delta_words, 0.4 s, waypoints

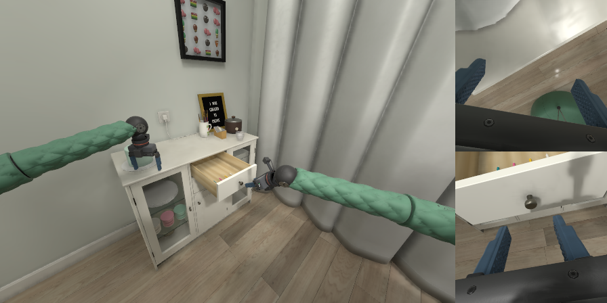R 123 471 623, -52 61 60, 75 0 66, 55. L -395 394 643, 0 100 0, 100 0 -7, 110. Camera 1193, 0 43 90, 100 0 0

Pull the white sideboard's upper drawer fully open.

done
